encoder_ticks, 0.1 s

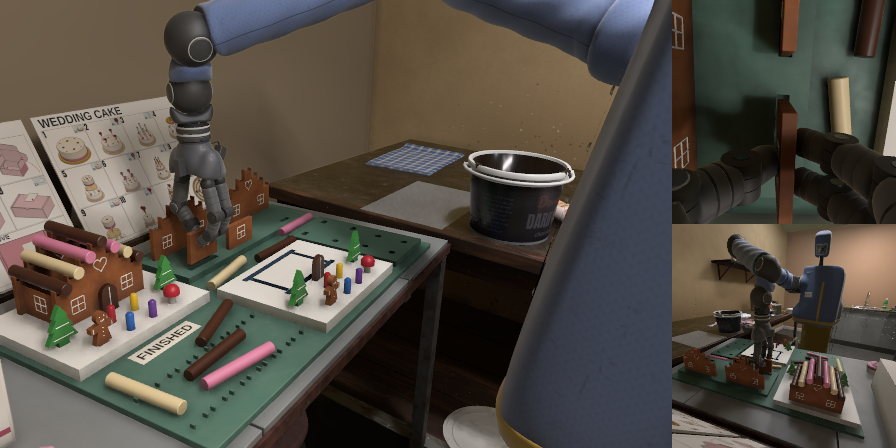R joints 108 15 -119 87 -68 21 -29, 833 -29 87, -4 -1 -100, -98 -17 4, 4, tips 0 -13 176, 15 13 178, -15 14 177. Torso joints 621. Camera 13 620 503, 57 -74 -36, -78 -62 4
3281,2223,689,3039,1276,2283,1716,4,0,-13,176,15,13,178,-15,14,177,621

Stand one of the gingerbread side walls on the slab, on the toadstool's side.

3289,2240,697,3060,1270,2283,1786,0,0,0,171,15,3,174,-15,4,174,620
